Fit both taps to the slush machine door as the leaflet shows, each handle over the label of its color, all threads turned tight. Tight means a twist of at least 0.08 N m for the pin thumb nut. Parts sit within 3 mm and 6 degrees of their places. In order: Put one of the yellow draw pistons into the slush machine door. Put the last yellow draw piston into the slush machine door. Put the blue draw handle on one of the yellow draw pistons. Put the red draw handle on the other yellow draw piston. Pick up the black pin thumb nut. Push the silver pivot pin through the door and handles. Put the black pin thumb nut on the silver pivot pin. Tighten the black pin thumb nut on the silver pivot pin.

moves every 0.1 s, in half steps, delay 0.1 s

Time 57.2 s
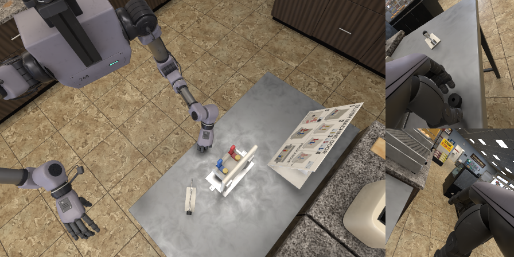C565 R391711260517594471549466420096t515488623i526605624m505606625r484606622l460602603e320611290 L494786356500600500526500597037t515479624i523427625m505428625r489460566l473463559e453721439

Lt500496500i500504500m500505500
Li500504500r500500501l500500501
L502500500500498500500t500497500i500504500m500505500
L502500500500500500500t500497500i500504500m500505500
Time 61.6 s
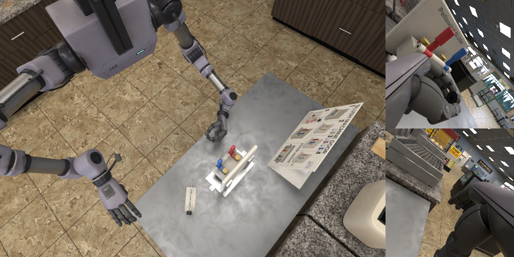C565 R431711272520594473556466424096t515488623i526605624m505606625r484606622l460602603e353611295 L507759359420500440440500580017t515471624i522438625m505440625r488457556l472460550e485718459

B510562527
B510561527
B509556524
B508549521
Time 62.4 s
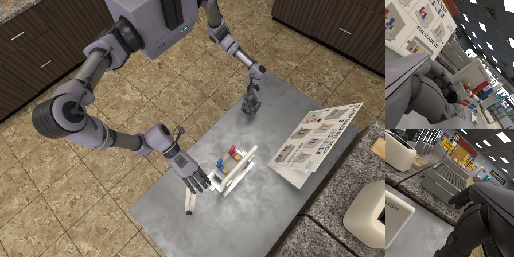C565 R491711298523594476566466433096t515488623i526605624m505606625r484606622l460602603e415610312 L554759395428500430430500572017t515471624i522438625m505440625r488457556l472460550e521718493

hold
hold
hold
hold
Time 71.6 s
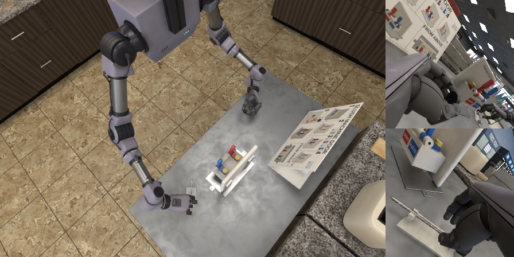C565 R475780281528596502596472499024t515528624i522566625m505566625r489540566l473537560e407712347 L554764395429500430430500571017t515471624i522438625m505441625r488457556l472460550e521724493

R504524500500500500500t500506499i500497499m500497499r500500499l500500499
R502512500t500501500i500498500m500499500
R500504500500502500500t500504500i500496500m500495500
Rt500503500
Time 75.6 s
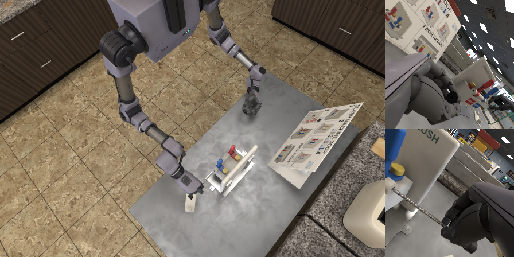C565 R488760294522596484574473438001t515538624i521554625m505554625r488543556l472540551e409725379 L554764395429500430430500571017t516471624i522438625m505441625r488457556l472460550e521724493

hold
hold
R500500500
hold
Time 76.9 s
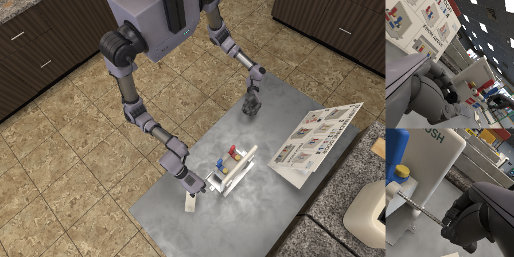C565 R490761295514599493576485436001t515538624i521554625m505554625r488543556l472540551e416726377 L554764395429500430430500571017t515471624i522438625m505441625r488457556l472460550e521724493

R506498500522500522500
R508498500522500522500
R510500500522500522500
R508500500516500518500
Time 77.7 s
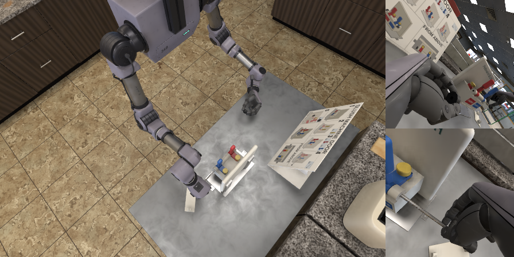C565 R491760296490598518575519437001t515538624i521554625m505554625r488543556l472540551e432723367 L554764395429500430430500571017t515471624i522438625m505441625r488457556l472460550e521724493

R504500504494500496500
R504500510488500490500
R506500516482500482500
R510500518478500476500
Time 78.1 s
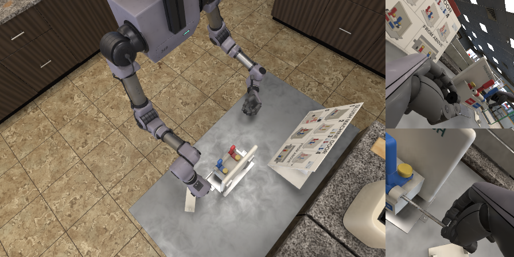C565 R492760297493599513576514436001t515538624i521554625m505554625r488543556l472540551e430724369 L554764395429500430430500571017t515471624i522438625m505441625r488457556l472460550e521724493

R512502520474500474500
R510502520474500474500
R508500518480500478500
R506500514484500482500
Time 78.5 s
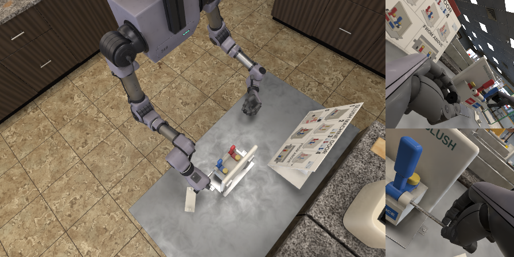C565 R495761300512599495576488436001t515538624i521554625m505554625r488543556l472540551e423727382 L554764395429500430430500571017t515471624i522438625m505441625r488457556l472460550e521724493

R506500508486500486500
R504500506490500490500t502510497i499494498m500496498
R502502504t501504499i500498499m500498499
Rt500499500i500501500m500501500
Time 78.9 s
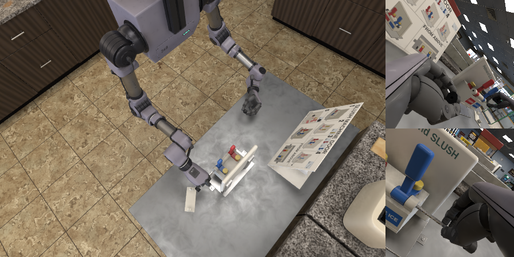C565 R496760302522596485574473438001t515538624i521554625m505554625r488543556l472540551e420728388 L554764395429500430430500571017t515471624i522438625m505441625r488457556l472460550e521723493

hold
Ri500501500m500501500
Rt500500499i500501500m500501500
R500496500t500497500i500503500m500503500
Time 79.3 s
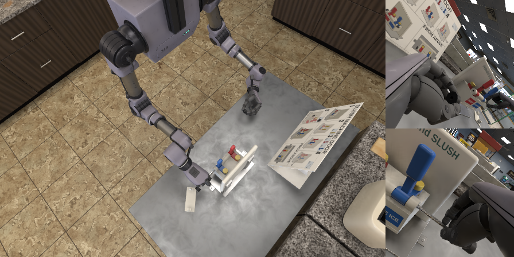C565 R497761302523596485574473438005t515536624i521556626m505555625r488543556l472540551e420728389 L554764395429500430430500571017t515471624i522438625m505441625r488457556l472460550e521723493

R500476500502500500500t500492500i501508500m500508500r500499503l500499502
R500458500504502500500t500489500i501510500m500511500r500498506l500499504
R500458500516506498500t500490500i501510500m500511500r500498508l500499504
R498466504532510494500t500495500l500499505
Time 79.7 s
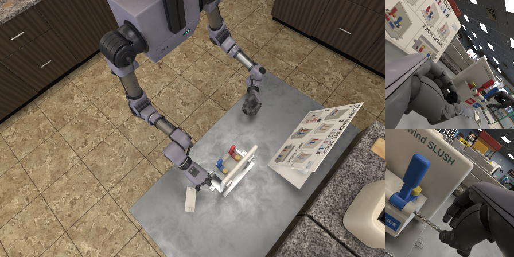C565 R496756303523596486573474437018t515530624i522563625m505562625r488541558l473539553e420728388 L554764395429500430430500571017t515471624i522438625m505441625r488457556l472460550e521723493

R496468506546516492500r500499504l500499504
R494472512556520490500r500500503l500499504
R492474516558520490500i500501500
R492478518556518490500
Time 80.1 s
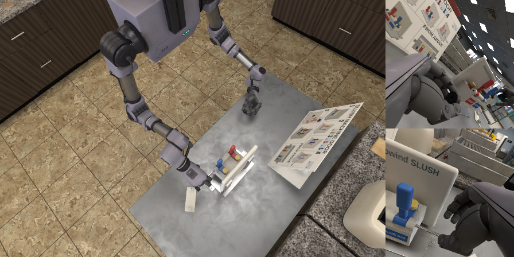C565 R496749305528595514564492424029t515525624i522569625m505569625r489540565l473538558e417726378 L554764395429500430430500571017t515471624i522438625m505441625r488457556l472460550e521723493

R492482518550516490500
R492484518544514492500
R494486516536512494500
R496486514530510494500
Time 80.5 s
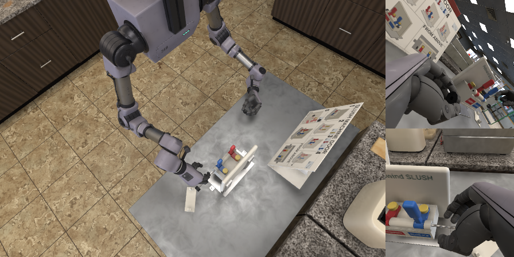C565 R494744311539580546553521418030t515525624i522570625m505569625r489540566l473538559e408722367 L554764395429500430430500571017t515471624i522438625m505441625r488457556l472460550e521723493

R496488512520506496500
R496492510514504498500
R498496504
hold
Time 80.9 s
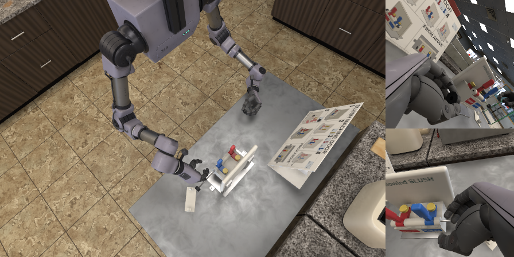C565 R494741314543572555550531419030t515525624i522570625m505569625r489540566l473538559e405720365 L554764395429500430430500571017t515471624i522438625m505441625r488457556l472460550e521723493

hold
B500498500
B501491501
B503477501
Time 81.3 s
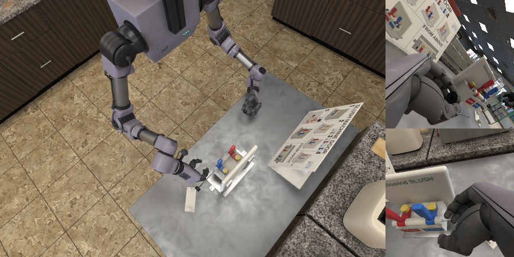C565 R494741314543571555550532419030t515525624i522570625m505569625r489540566l473538559e404720364 L554764395429500430430500571017t515471624i522438625m505441625r488457556l472460550e521723493

B505462502
R496498494500500500500 B507451503
B507446504
B507447504
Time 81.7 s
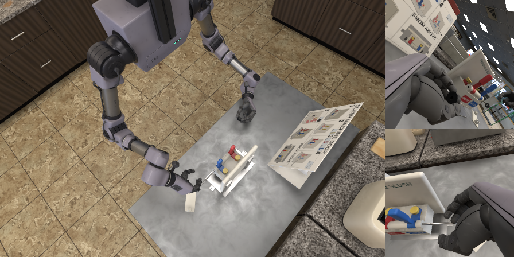C565 R484741300543571555551532420030t515525624i522570625m505569625r489540566l473538559e396720353 L544764382429500429429500571017t515471624i522438625m505441625r488457556l472460550e512723482

B506454503
B505465502
R502500502 B503482501
hold
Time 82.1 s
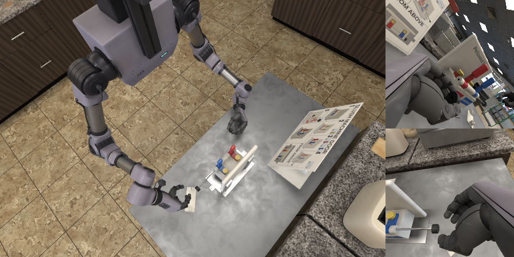C565 R473741285543571556551532420030t515525624i522570625m505569625r489540566l473538559e384720336 L532764367430500429429500570017t515471624i522438625m505441625r488457556l472460550e499724466

hold
hold
hold
hold
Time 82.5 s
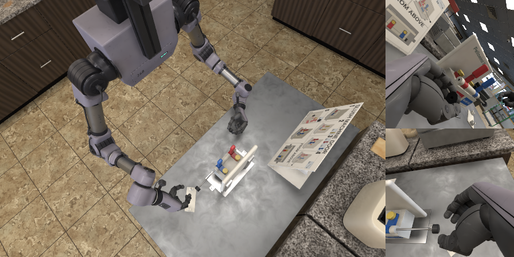C565 R474741286543571556551532420030t515525624i522570625m505569625r489540566l473538559e384720335 L533764368430500429429500570017t515471624i522438625m505441625r488457556l472460550e498723465

hold
hold
R502510500508502498500 L502500494506500506500t500485496i500508497m500508497
R506522498518506498500t500498500i500501500m500502500 L506498490514500514500t500484495
R508530496530510496500 L510496484524500524500
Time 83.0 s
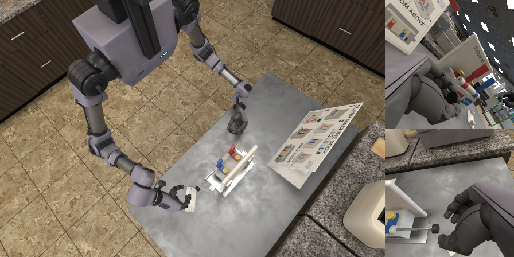C565 R474742286543570557551533421030t515525624i522570625m505569625r489540566l473538559e383720335 L533764367430500429429498570017t515471624i522438625m505441625r488457556l472460550e498724465

R510534494540514492500i500501500 L514496480532500530500m500509496
R508540492550518492500 L516496478540500538500
R508542492554520492500 L518496478546500544500
R510544496556522490500 L520494478550500546500
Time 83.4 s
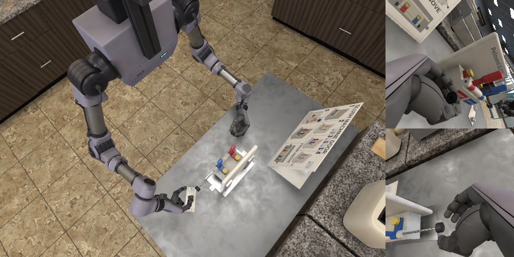C565 R476748285552548570546554429033t515523624i523571625m505571625r489540566l473538559e385719331 L535763363429501429433466566016t514471624i522439625m505440625r488457556l472460550e496724464

R510542500552520492500 L518496480550500546500t502484496
R512542504548518494500 L518496480550500548500
R514540510540514494500 L518496480550500548500
R518538516530510494500 L516498482548500546500
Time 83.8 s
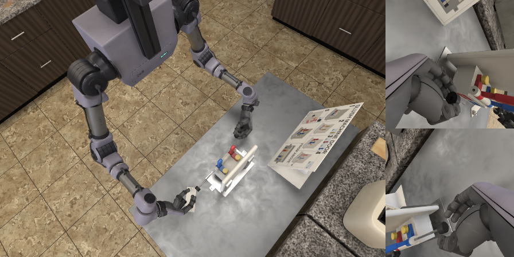C565 R480758285566512574540578452033t515523624i523571625m505571625r489540566l473538559e390719329 L540762358429501430457420542016t515471624i522439625m505441625r488457556l472460550e500725452

R520536520522508496500t500501500i500498500m500499500 L514498482550502546500
R524522524512506498500i500499500m500499500 L512496480550502548500
R524506522t500505499i500497499m500498499r500500499l500500499 L512496478548502548500
R514500514500500502500t500500501i500498500m500499500r500499500l500499500 L506498480548502546500
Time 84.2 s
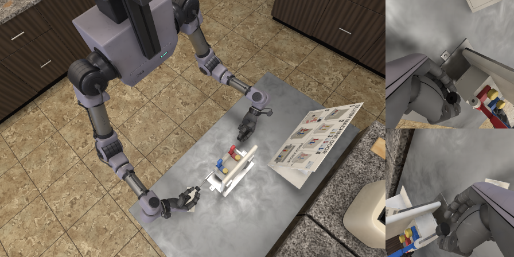C565 R485763290570499571540583461031t515524624i522569625m505570625r489540566l473538559e394721332 L543762354428502430490401508016t515471624i522439625m505441625r488457556l472460550e510723437

R506498504t500503500i500495500m500496500l500500501 L504496480546502542500
R500500500t500502501r500500501l500500501 L500496482540502538500
Rt500504500i500495500m500496500 L498498484534502534500
Rt500504500i500495500m500496500 L494500486528500528500
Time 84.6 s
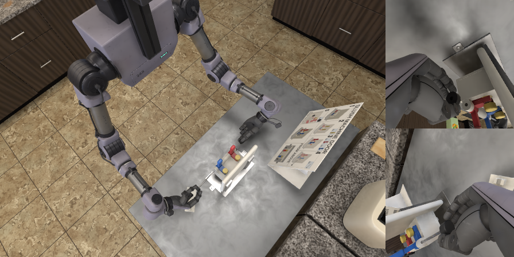C565 R486763291570500571540583461025t515526624i522565625m505567625r489540566l473537560e395721332 L544761351427501431518404479016t515471624i522439625m505441625r488457556l472460550e516719426

Rt500505500i500495500m500496500 L492498484522500520500
Rt500499500i500499500m500496500 L486500484514502512500
Rt500501500i500498500m500500501 L484500482506502506500
R500494500t501508498i500495499m500498499r500500499l500500499 L488500488502500502500
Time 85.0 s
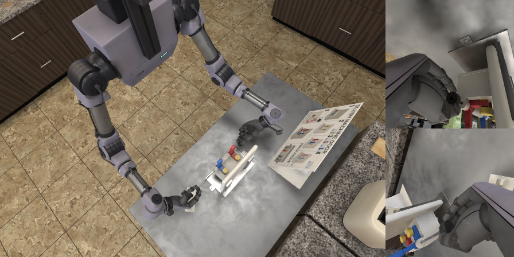C565 R486763291570500571540583461020t515528625i522562626m505563625r489540567l473537560e395721332 L542761347427501432533413464016t515471624i522439625m505441625r488457556l472460550e520714418

R500490500t501515496i499493498m500496498r500500497l500500497
R504494504m500495497
R506498506494500494500i499492498m500494498r500500497
R506498506470500468500r500500497l500500498
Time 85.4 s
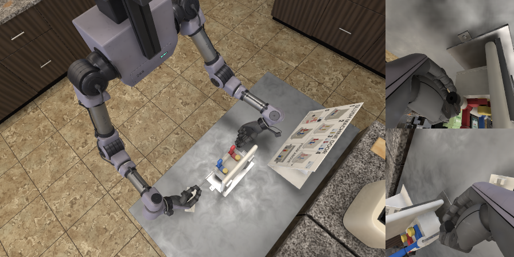C565 R486762291570500571540583461018t515529624i522561626m505563625r489540564l473538558e394721333 L541761346427501432534414463016t515471624i522439625m505441625r488457556l472460550e520714416

R502498504443500440500r500500497l500500498
R500500504435500431500t502514496i499492497m500493498r500500497l500500498 Lt503483495
R502500504435500433500t502516495i499491496m500493497r500500497l500500498 L500500500
R504500504439500435500t502518495i499490497m500492497l500500498
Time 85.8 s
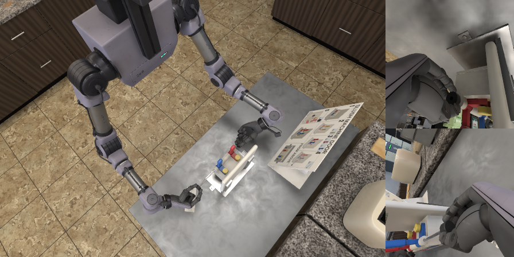C565 R487762292570500572564546438017t515529624i522561626m505563625r489540561l473537555e391722334 L540761346427501432534414463016t515471624i522439625m505441625r488457556l472460550e520714416

R504500504441500437500i499491497r500501497l500501498
R504500502444502442500l500501498
R510498510460502460500l500501498
R524498522482500482500r500501499 Lt500483495
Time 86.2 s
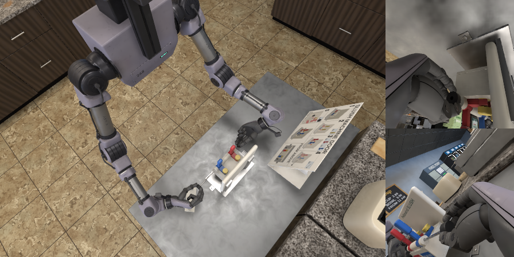C565 R488762293570500571569478431017t514530624i522561626m505563625r488541557l473538553e402719327 L541761346427501431534413463016t516471624i522438625m505441625r488457556l472460550e519714416

R530500532t503517495l500501499
R532500534t502513497i499493498m500494498r500501499
R530500532r500501499l500501499
R530500530l500501499
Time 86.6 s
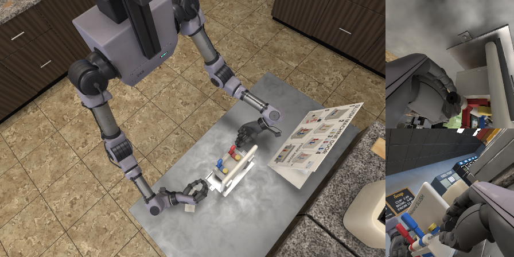C565 R493761299570500571569472433017t515529624i522561626m505563625r488542556l472539551e404721330 L541761346427501432534414463016t516471624i522438625m505441625r488457556l472460550e519714416

R524500522518500518500
R512502512542500544500
R504502506556500558500t502515495i499492497
R502500502557502560500t502517495i499491497m500493497
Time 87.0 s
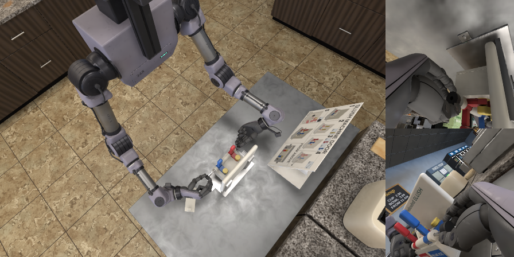C565 R498761304569500572572502431017t515529625i522561626m505562625r488543556l472540550e399724341 L541761346427501432534414463016t516471624i522438625m505441625r488457556l472460550e519714416

R502500502559502561500t502518494i499490496
R504500502563502565500m500492497
R504502502567500569500
R510502506559500561500i499490497
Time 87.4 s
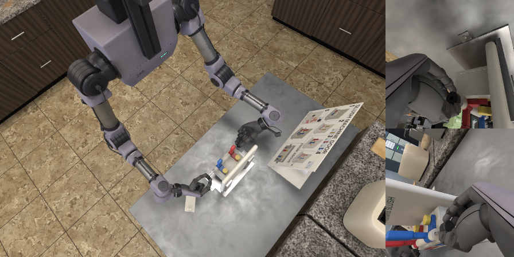C565 R498761304570500571560555442017t515530624i522561625m505563625r488543556l472540550e399726345 L541761346427501432534414463016t516471624i522438625m505441625r488457556l472460550e519714416

R520500518532500534500 L500500500
R524500524494500496500
R516500518458498456500t501515496i499491497m500493497
R504500508437498433500t501513496i499492497m500494497
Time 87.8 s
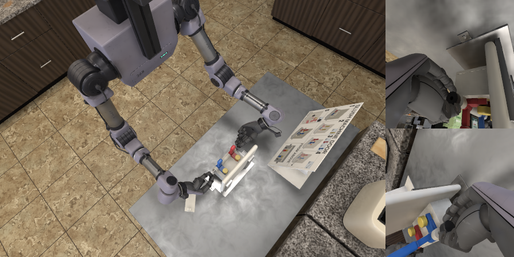C565 R502762307570500571543580457017t515530624i522561626m505563625r488543556l472540550e405726348 L541761346427501432534413463016t516471624i522438625m505441625r488457556l472460550e519714416

R500500502435502433500t501515496i499491497m500493497
R500500502441502437500t502517495m500492497
R500500502441500439500t502518495i499490497
R500502500441500439500
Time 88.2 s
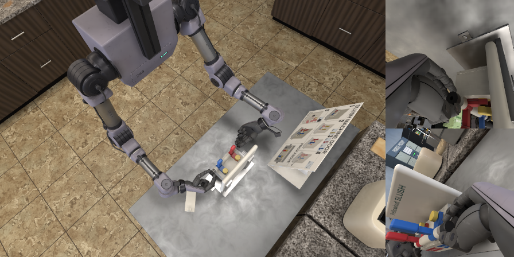C565 R503761309570500572571517431017t515530624i522561625m505563625r488543556l472540550e402726345 L541761346427501432534414463016t516471624i522438625m505441625r488457556l472460550e519714416

R502500500446502444500
R506500504468502466500
R510500508 Lt500483495i500507498
R510500510
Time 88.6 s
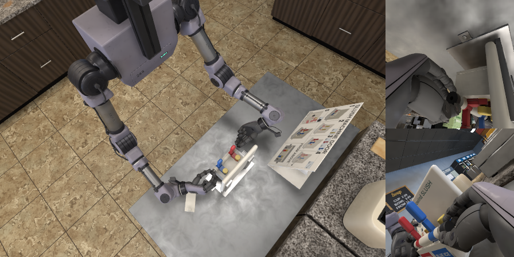C565 R504761310570500571569473433017t516530625i522561626m505562625r488543556l472540550e408724339 L541761346427501432534413463016t516471624i522438625m505441625r488457556l472460550e519714416

R508500508
Rt500513496i499493498m500495498
hold
Rt500514496i499492498m500494498
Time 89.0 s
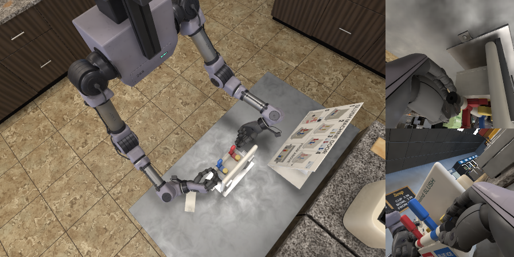C565 R505761311570500571569473433017t516530625i522561626m505562625r488543556l472540550e409724340 L541761346427501432534413463016t515471624i522438625m505441625r488457556l472460550e519714416

hold
Rt501515495i499492497
Rt501517495i499491497m500493497
Rt501518495m500492497
L502500502
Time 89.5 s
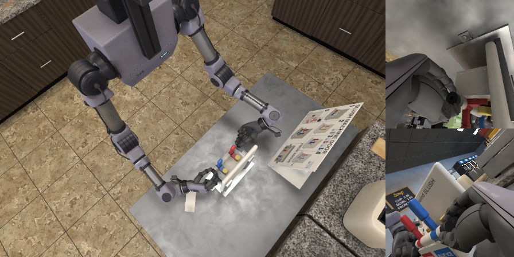C565 R505761311570500571569473433017t515530624i522561626m505562625r488543556l472540550e409724340 L541761346427501432534414463016t515471624i522438625m505441625r488457556l472460550e519714416

Ri499490497
hold
hold
L500500502498494502500
L498502504494486506500t501485495i500506498
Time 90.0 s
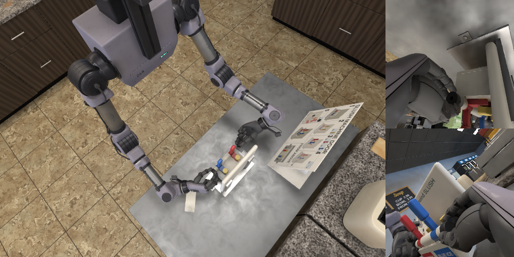C565 R505761311570500571569473433017t515529625i522561626m505562625r488543556l472540550e409724340 L541761346428501431534413463016t515471624i522438625m505441625r488457556l472460550e519715418

R500500500t501516495i499492497m500493497 L498504506492480506500
L498504506492478508500
L498502506494482508500
Rt501511497i500494498m500496498 L498502504496486506500t501486496m500508496
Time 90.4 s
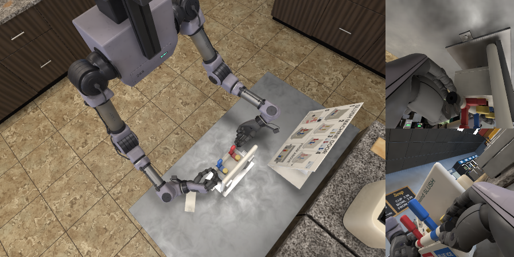C565 R505761311570500571569473433017t515529624i522561626m505562625r488543556l472540550e409724339 L541762347438493422543414473016t515471624i522438625m505441625r488457556l472460550e516719426

L496500498
L494500494498498500500
L494500492
L492500492
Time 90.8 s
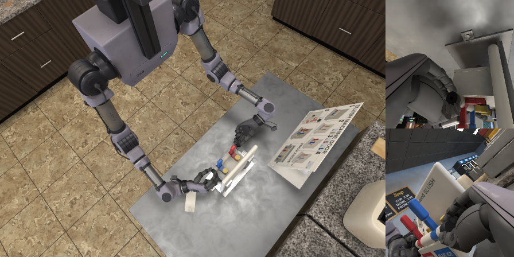C565 R505761311570500571569473433018t515529624i522561626m505563625r488543556l472540550e409724339 L540761346442491419546414477016t515471624i522438625m505441625r488457556l472460550e515719427

L492500492
R500502500504500504500 L494500492496500496500
R502502502524500524500t501512497m500495498 L496500494476500476500i500505499m500507497
R502502502546500548500t500514496i499493498m500494498 L496502496452500452500
